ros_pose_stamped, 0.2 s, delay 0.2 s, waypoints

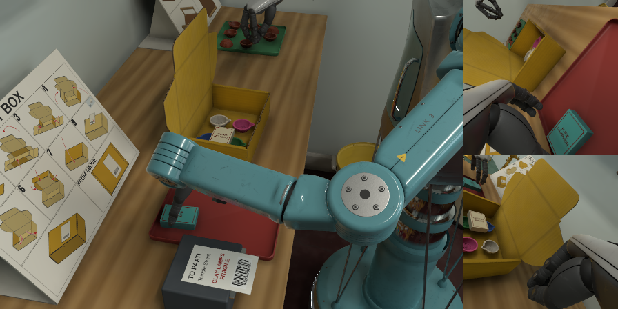R 489 -219 174, 14 10 -98, 79 58 17, 0, tips 14 39 124, 21 48 125, 4 49 125. L 545 300 67, 24 2 -97, -9 100 0, 86, tips 15 3 125, 21 -98 125, 4 -97 125. Base. Camera 311 893 700, 16 -76 -64, -98 -21 0
right_pose: {position: {x: 0.4889, y: -0.2194, z: 0.1736}, orientation: {x: 0.450, y: 0.889, z: 0.077, w: 0.040}}
right_gripper: {position: 0.0000}
right_thumb: {thumb_x: 0.0138, thumb_y: 0.0390, thumb_z: 0.1238}
right_index: {index_x: 0.0213, index_y: 0.0483, index_z: 0.1249}
right_middle: {middle_x: 0.0044, middle_y: 0.0491, middle_z: 0.1248}
left_pose: {position: {x: 0.5454, y: 0.3001, z: 0.0673}, orientation: {x: -0.043, y: 0.992, z: 0.003, w: 0.120}}
left_gripper: {position: 0.0859}
left_thumb: {thumb_x: 0.0148, thumb_y: 0.0035, thumb_z: 0.1250}
left_index: {index_x: 0.0213, index_y: -0.0976, index_z: 0.1252}
left_middle: {middle_x: 0.0042, middle_y: -0.0971, middle_z: 0.1254}
base: {forward: 0.0000, left: 0.0000, turn_left: 0.000}

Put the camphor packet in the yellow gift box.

right_pose: {position: {x: 0.4891, y: -0.2194, z: 0.1735}, orientation: {x: 0.444, y: 0.892, z: 0.076, w: 0.041}}
right_thumb: {thumb_x: 0.0140, thumb_y: 0.0425, thumb_z: 0.1230}
right_index: {index_x: 0.0225, index_y: 0.0511, index_z: 0.1248}
right_middle: {middle_x: 0.0044, middle_y: 0.0489, middle_z: 0.1247}
left_pose: {position: {x: 0.5448, y: 0.2988, z: 0.0550}, orientation: {x: -0.043, y: 0.992, z: 0.004, w: 0.120}}
left_gripper: {position: 0.0604}
left_thumb: {thumb_x: 0.0149, thumb_y: -0.0093, thumb_z: 0.1242}
left_index: {index_x: 0.0212, index_y: -0.0807, index_z: 0.1252}
left_middle: {middle_x: 0.0042, middle_y: -0.0824, middle_z: 0.1254}
base: {forward: -0.0001, left: -0.0001, turn_left: 0.000}
